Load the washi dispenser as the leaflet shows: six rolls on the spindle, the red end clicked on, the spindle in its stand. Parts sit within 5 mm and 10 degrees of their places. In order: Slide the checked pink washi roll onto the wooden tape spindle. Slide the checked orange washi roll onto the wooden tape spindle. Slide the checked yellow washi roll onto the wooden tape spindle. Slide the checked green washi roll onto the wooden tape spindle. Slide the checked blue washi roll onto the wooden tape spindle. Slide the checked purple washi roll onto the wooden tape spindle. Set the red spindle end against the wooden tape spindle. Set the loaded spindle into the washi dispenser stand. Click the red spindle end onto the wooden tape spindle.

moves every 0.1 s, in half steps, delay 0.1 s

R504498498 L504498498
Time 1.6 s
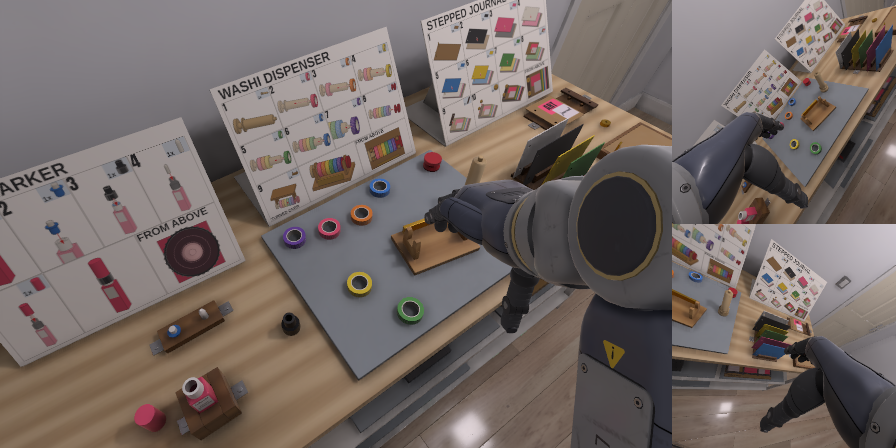C551 R634593341500600500486500599096t515488623i521606624m504606625r487607622l472604602e715561318 L535584301501600500514500401096t515512623i521394624m504394625r487393622l472396602e525582217

B501503501
B504510504
R499500498 B509520507
L493502499 B514529510
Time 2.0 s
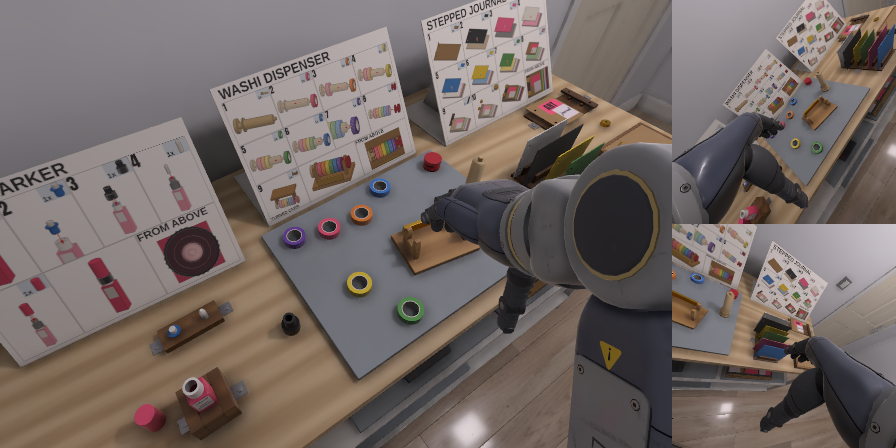C551 R632593342500600500485500599096t515488623i521606624m504606625r487607622l472604602e713561319 L533583301500600500515500401096t515512623i521394624m504394625r487393622l472396602e523582217

B517538514
B520546517
B522551518
B524555520
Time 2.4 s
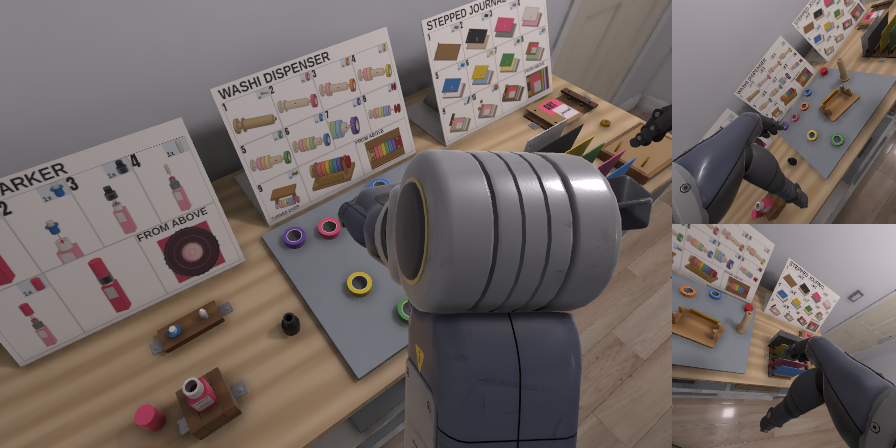C551 R611593346500600500481500598096t515488623i521606624m504606625r487607622l472604602e691561326 L513584301500600499519499402096t515512623i521394624m504394625r487393622l472396602e506582217

B525558521
B525559521
B524558521
B524556521
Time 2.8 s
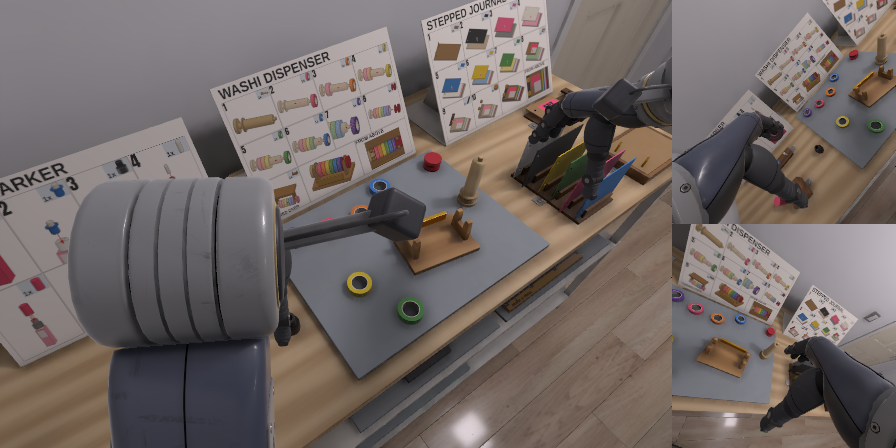C551 R571593350500600500474500597096t515488623i521606624m504606625r487607622l472604602e658561335 L477584298501600500526499403096t515512623i521394624m504394625r487393622l472396602e480582214

B522551519
B520545516
L508496499 B517538514
B513530511
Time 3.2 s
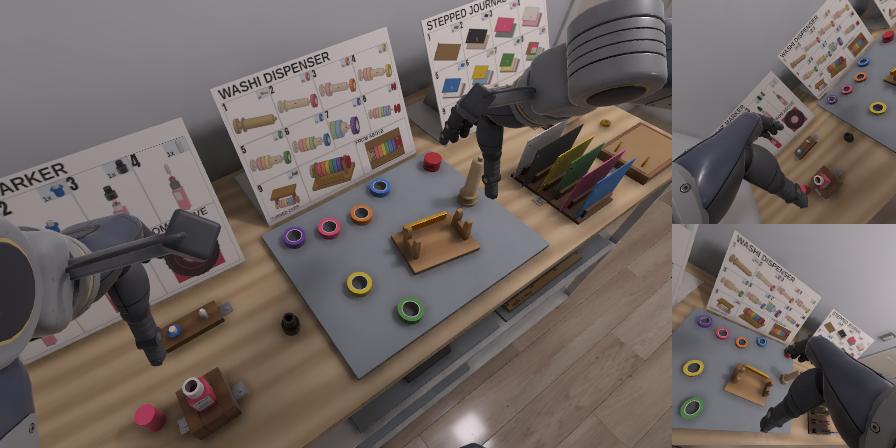C551 R541593351500600500469500595096t515488623i521606624m504606625r487607622l472604602e627561342 L449584294501600500531499405096t515512623i521394624m504394625r487393622l472396602e456582211

B509521507
B505511504
hold
hold
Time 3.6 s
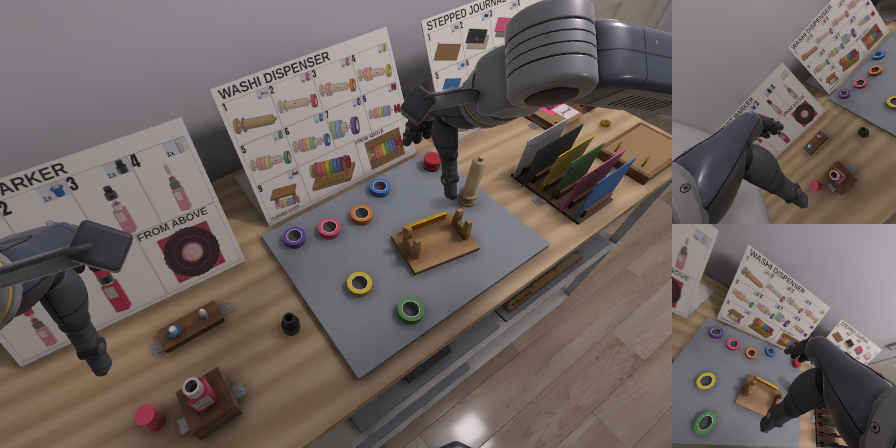C551 R530593351501600500467500594096t515488623i521606624m504606625r487607622l472604602e614561344 L439584293501600500533499406096t515512623i521394624m504394625r487393622l472396602e446582209

hold
hold
hold
hold
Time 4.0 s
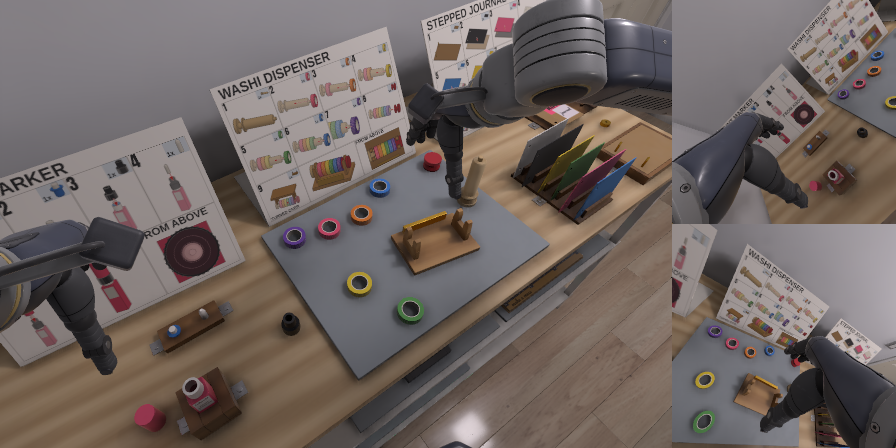C551 R531593351500600500467500595096t515488623i521606624m504606625r487607622l472604602e614561344 L441584293501600500533499406096t515512623i521394624m504394625r487393622l472396602e446582209

hold
hold
hold
hold
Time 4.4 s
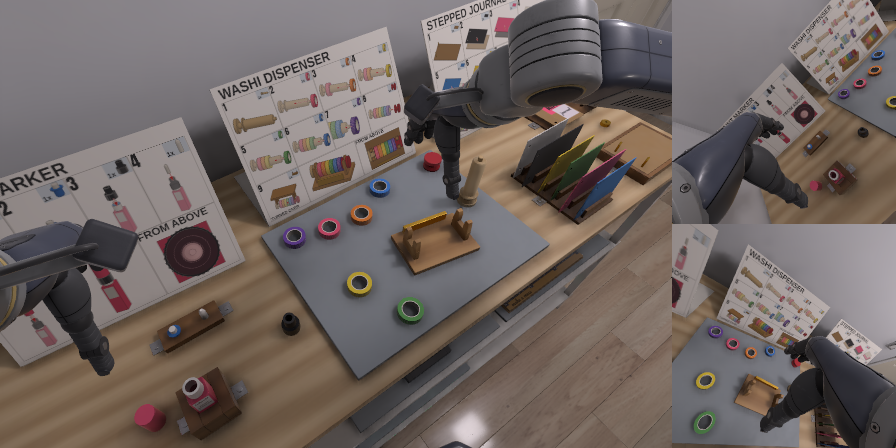C551 R531593351500600500467500594096t515488623i521606624m504606625r487607622l472604602e614561344 L440584293501600500533499406096t515512623i521394624m504394625r487393622l472396602e446582209

Rm500499500
Ri498500500m500485500r500492501l500499501
Ri496500500m500453485r500462496l502480507
Ri495500500m501445465r502437471l505448498
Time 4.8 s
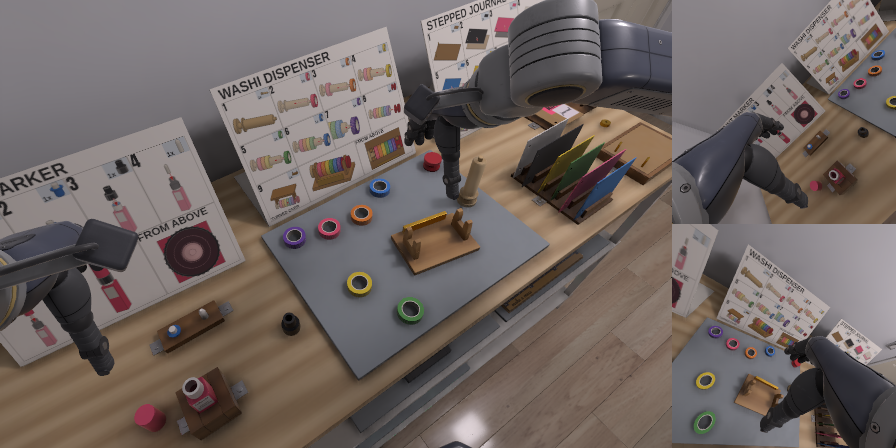C551 R530593351500600500467500594096t515488623i520606624m504596625r487601622l472603603e614561344 L440584293501600500533499406096t515512623i521394624m504394625r487393622l472396602e446582209

Rm502459453r502447450l507438471
Ri498500500m502483465r502474452l505459452
Rm501495483r501496473l502487464
Rl500500483
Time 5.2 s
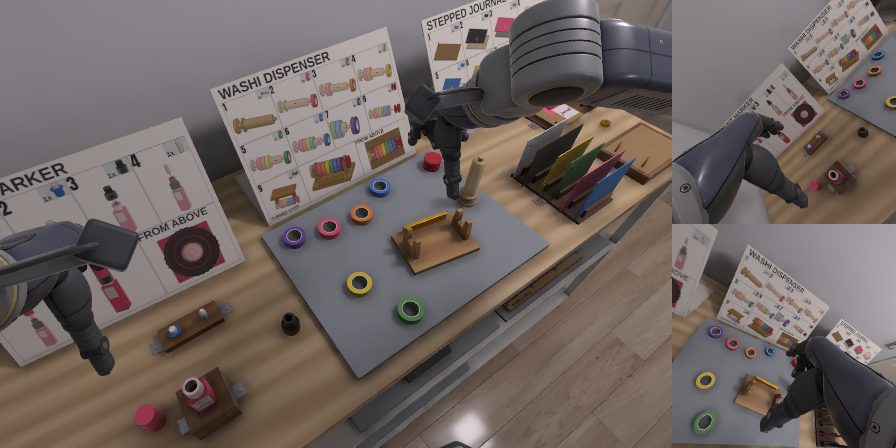C551 R530593351500600500467500595072t515488623i516605624m506544577r489540572l479538569e614561344 L440584293501600500533499406096t515512623i521394624m504394625r487393622l472396602e446582209

hold
R496506502501504502500t500508501i500492501m500500499r500500499l501501497
R489518509501510506500t500512501i500489501r500500499
R474540520502520514500t500513501i500487501
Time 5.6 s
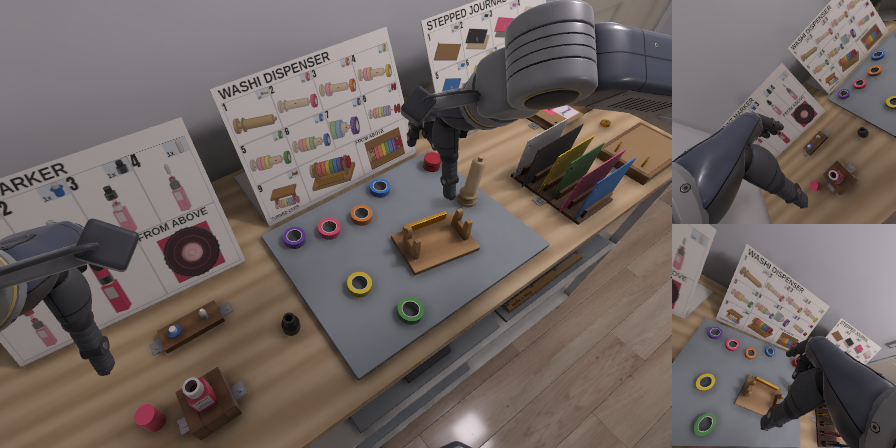C551 R529594351499600500469500595064t515492624i515600625m506544575r490540567l479539561e613561344 L440584293501600500533499406096t515512623i521394624m504394625r487393622l472396602e446582209

R456568530502532521500t500513500i500487500l500500499
R445588534504538524500t500506500i500497500e456550504
R441594536505540526500t500512500i500488500m500500499r500500499l500500499e454554500
R441596536503540527500t500504500i500496500m500499500r500501500e448560496
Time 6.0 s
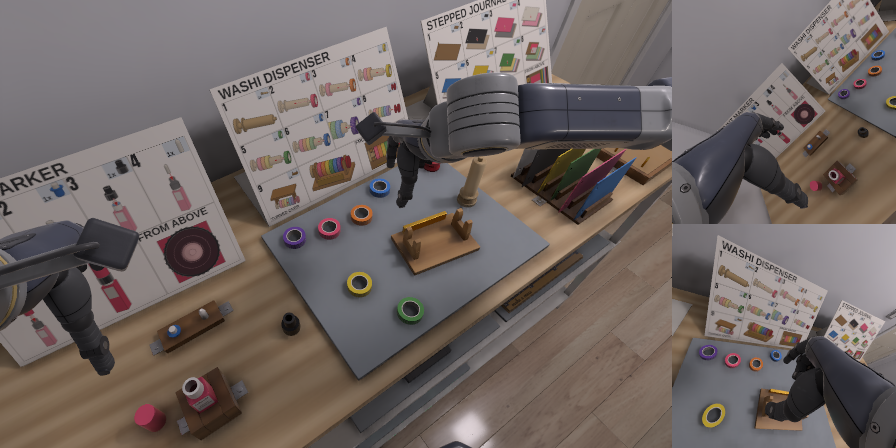C551 R518610359484599504494495600045t515506624i515588625m506544574r490540566l479539560e606570345 L440584293501600500533499406096t515512623i521394624m504394625r487393622l472396602e446582209

R442596538503542527500t500511500i500489500m500500499r500500499e443566489
R442596538505542526500t502525496i502476496m500500497r500500497l500500498e436564482
R440598537505542526500t500499500i500502500m500500501r500500501l500500501e430564473
R441596536505542528500r500500501l500500501e429562465
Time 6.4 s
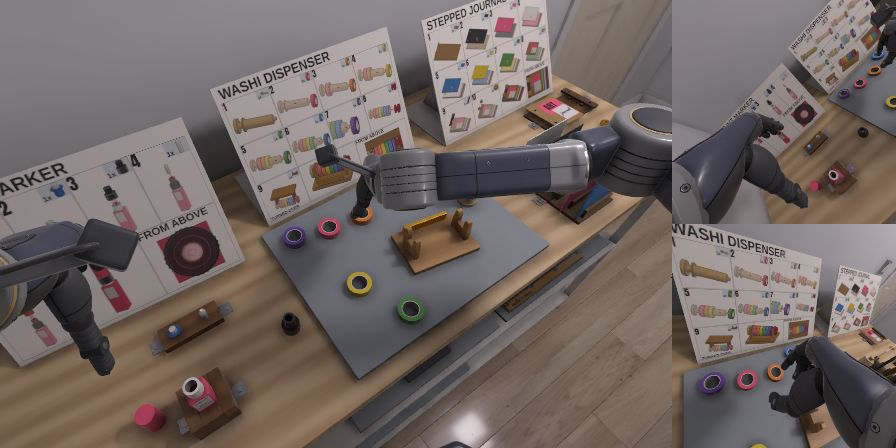C551 R504632367468594513526495596016t516525623i516568624m506544572r490540564l479539558e594583342 L440584293501600500533499406096t515512623i521394624m504394625r487393622l472396602e446582209

R445596534505540526500m500500502r500500502e427558457
R457584527504530520500e436546458
R478566514503518512500e462534468
R495540504
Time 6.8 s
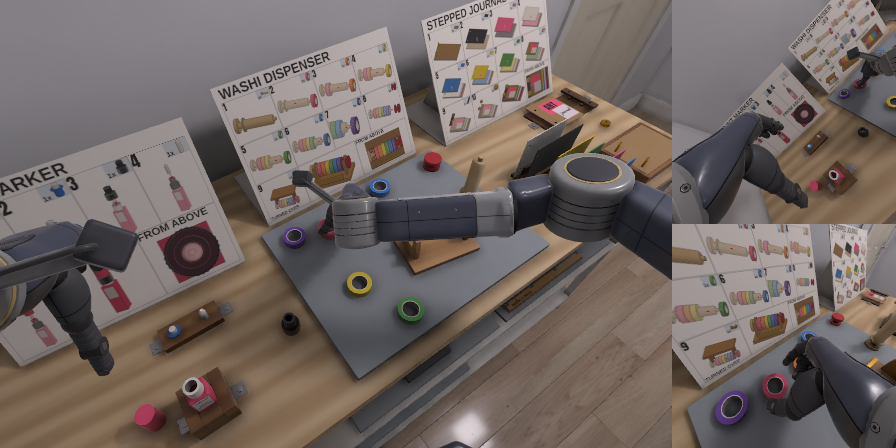C551 R492651374458587525550499587037t515511624i515583625m506543574r490540566l478539560e579595334 L440584293501600500533499406096t515512623i521394624m504394625r487393622l472396602e446582209

R503516501
R503500501501500502500
hold
hold
hold
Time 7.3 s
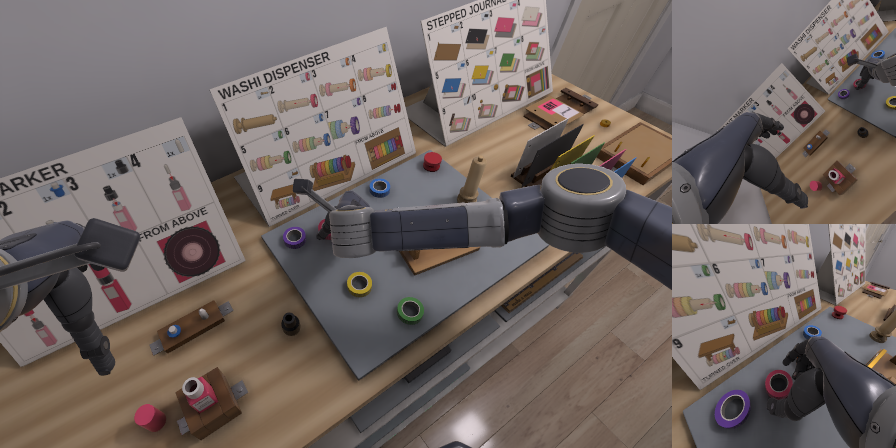C551 R492655375457587526551500586037t515511624i515583625m506543574r490540566l478539560e577598332 L440584293501600500533499406096t515512623i521394624m504394625r487393622l472396602e446582209

hold
R504498498
R506496498
hold
hold
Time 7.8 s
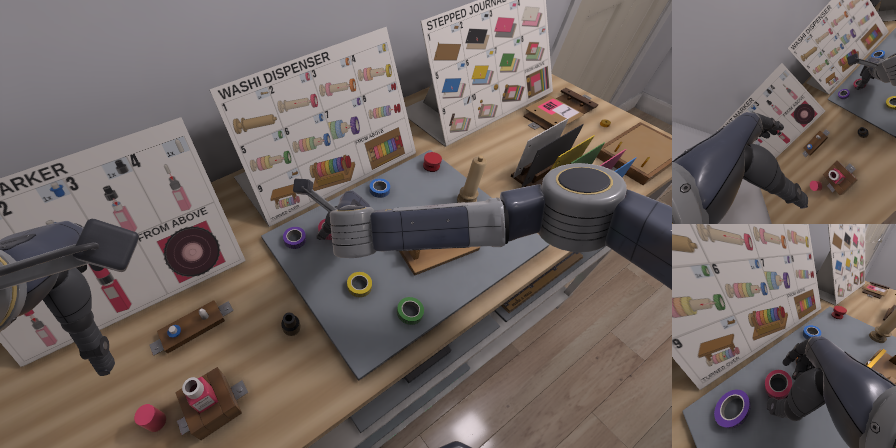C551 R492655375457587526551500586037t515511624i515583625m506543574r490540566l478539560e577598332 L440584293501600500533499406096t515512623i521394624m504394625r487393622l472396602e446582209

hold
R502508499t500507500i500495500
R503516501
R502520499i500495500
R502516499t500504500i500495500
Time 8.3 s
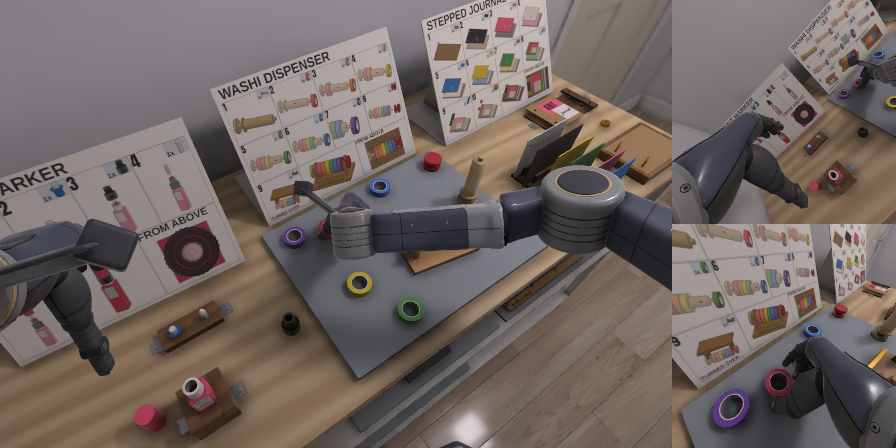C551 R492657375457587526551500586031t515516624i515579625m506543574r490540566l478539560e577599332 L440584293501600500533499406096t515512623i521394624m504394625r487393622l472396602e446582209

R502508499t500503500i500495500
Rt500503500i500495500
hold
Rt501510498i501490498m500500497r500500497l501500498
R503496497t501516497i501484497
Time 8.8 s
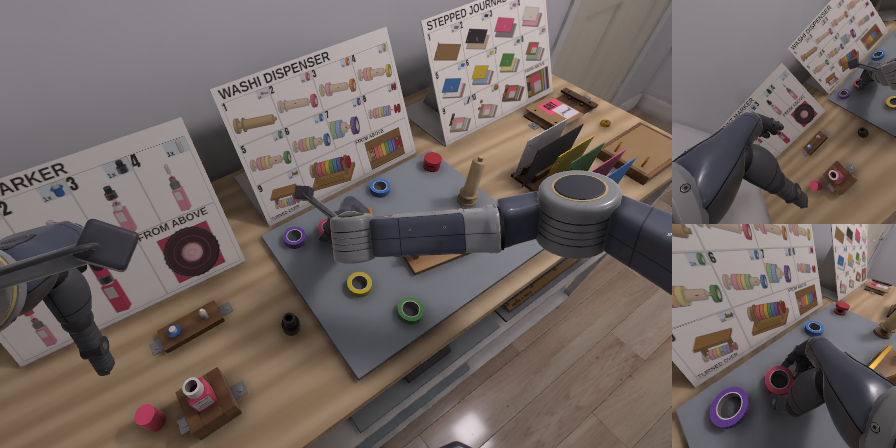C551 R492659375457587526551500586026t515518625i515575626m506543574r490540566l478539560e576600331 L440584293501600500533499406096t515512623i521394624m504394625r487393622l472396602e446582209

R503490497t501517497m500500497r500500497l501500497
R504474500t501518496i502483496m500500497r500500497
R512460502t501518496i502483496m500500497r500500497l500500498
R541448509500494500500m500500497r500500497l500500498e549476533
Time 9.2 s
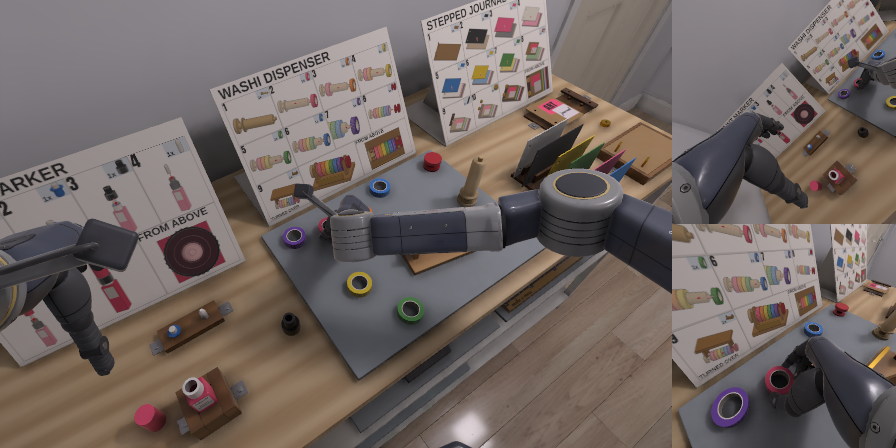C551 R492657375457587526551500586024t515520624i515574625m506543570r490540562l479539557e577599332 L440584293501600500533499406096t515512623i521394624m504394625r487393622l472396602e446582209

R572444517498486501500m500500497r500500497l500500498e587474550
R595448523500482500500e614478549
R604454525500480500500m500500497r500501497l500501498e625484538
R605456527500480500500e628482526
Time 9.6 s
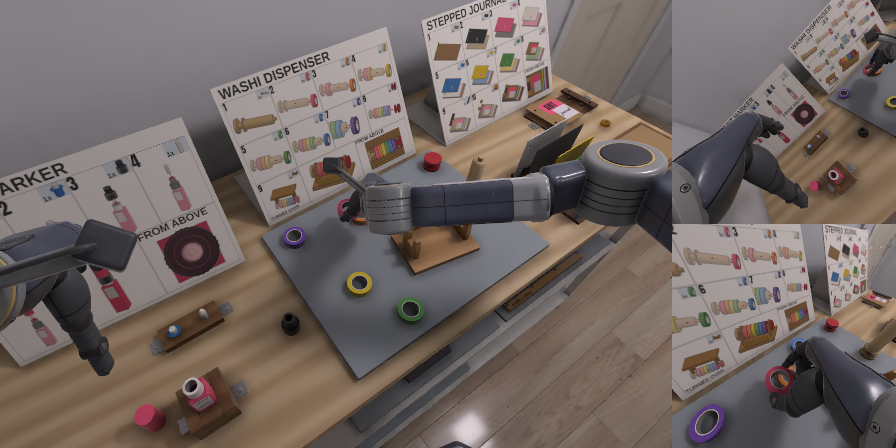C551 R505645378455587522544500590024t515520624i515574625m506543567r490540559l479540554e594594341 L440584293501600500533499406096t515512623i521394624m504394625r487393622l472396602e446582209

R604458525500480500500e629480512
R603456523500480500500m500501498r499501499l500501498e628480500
R606456524498480501500e625480488
R607456526498480501500e619478478
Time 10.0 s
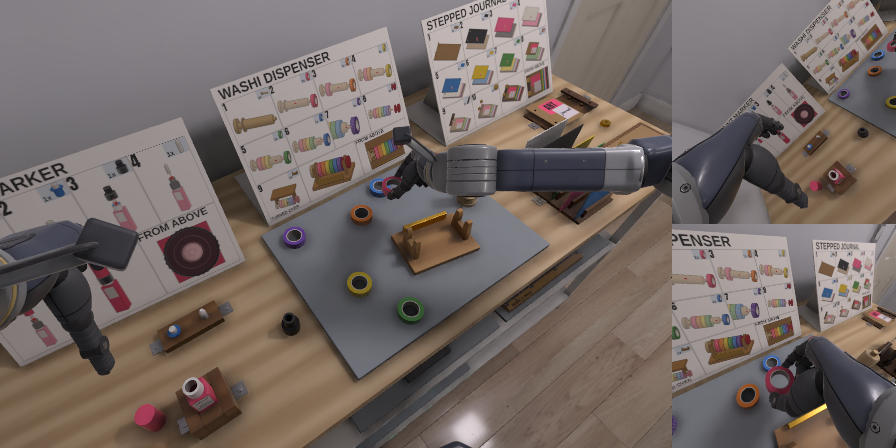C551 R528636384452586515530500595024t515520624i515574625m506544564r490541557l478541552e623590344 L440584293501600500533499406096t515512623i521394624m504394625r487393622l472396602e446582208

R604456525500482500500m500501499r500502499e608478469
R604456525500480500500e605474460
R604460525500480500500e595480453
R597466524500482500500e582486452
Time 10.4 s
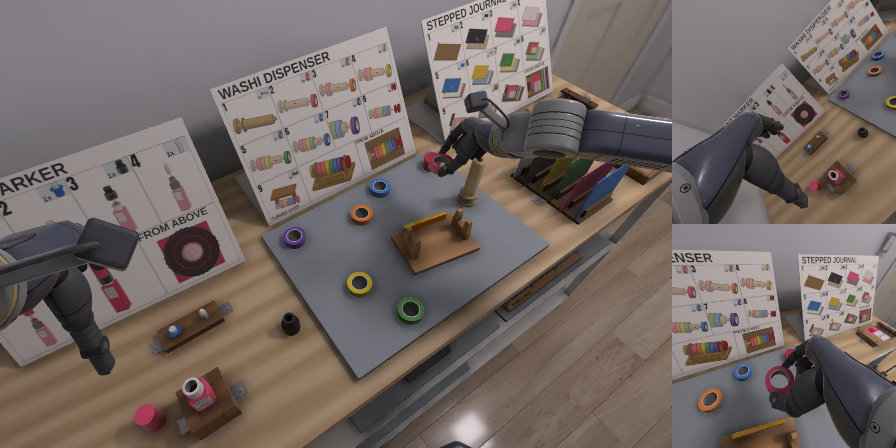C551 R551627390451587507515500599024t515520624i515574625m506545563r490543556l478541551e648585338 L440584293501600500533499406096t515512623i521394624m504394625r487393622l472396602e446582209

R585480520500484500500e561490459
R553504512500490500500
R523522503
R506520499
